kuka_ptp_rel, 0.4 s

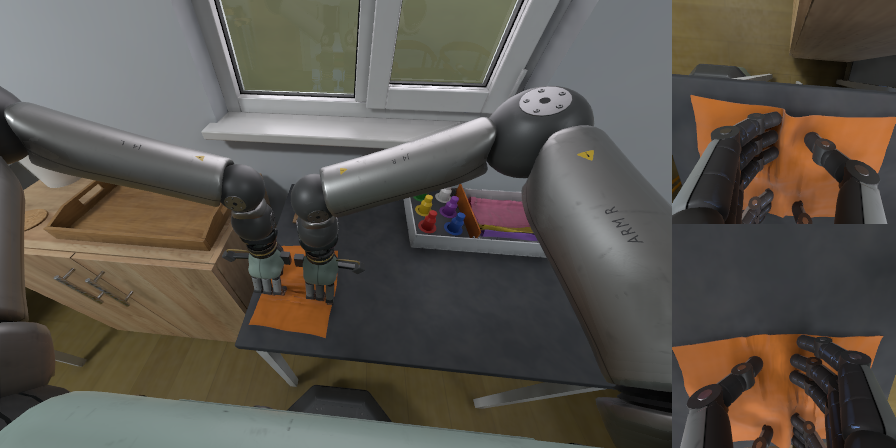R joints 104 -1 -111 104 -67 10 15, 403 64 18, -2 -1 -100, -100 1 2, 31, tips 0 -34 145, 23 23 147, 0 15 147, -23 12 147. L joints 113 38 -126 127 -63 3 -6, 407 187 19, -2 1 -100, 100 -1 -2, 30, tips 0 33 145, 23 -12 147, 0 -14 147, -23 -12 147. Torso joints 604. Base. Head 5 48. Camera 132 8 569, 66 6 -75, 9 -100 0

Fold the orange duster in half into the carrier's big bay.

R: PTP_REL {A1 -0.01, A2 0.00, A3 -0.02, A4 -0.05, A5 0.01, A6 0.02, A7 -0.05}
R: GRIP(28.8)
R: SET_middle({middle_x 0.0, middle_y 1.2, middle_z -0.6})
R: SET_ring({ring_x 0.0, ring_y -5.4, ring_z 0.1})
L: PTP_REL {A1 -0.02, A2 -0.01, A3 -0.01, A4 -0.05, A5 0.01, A6 0.02, A7 -0.04}
L: GRIP(28.9)
L: SET_index({index_x 0.0, index_y 5.4, index_z 0.5})
L: SET_ring({ring_x 0.0, ring_y 2.5, ring_z 0.4})
